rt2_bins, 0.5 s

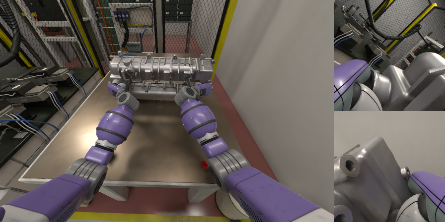R 704 -154 1054, 95 1 -30, 0 -100 -3, 33, tips 13 33 123, 20 80 125, 3 81 126, -13 82 122. L 690 288 1057, 99 -1 -17, -1 -100 0, 57, tips 10 -17 124, 19 -89 125, 2 -89 126, -13 -90 122. Base. Head 3 45. Camera 133 4 1394, 71 4 -71, 5 -100 0

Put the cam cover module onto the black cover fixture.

0 127 128 130 128 128 128 207 128 128 128 128 128 128 128 128 128 128 128 128 127 127 130 128 128 128 142 128 128 128 128 128 128 128 128 128 128 127 128 128 128 128 128 128
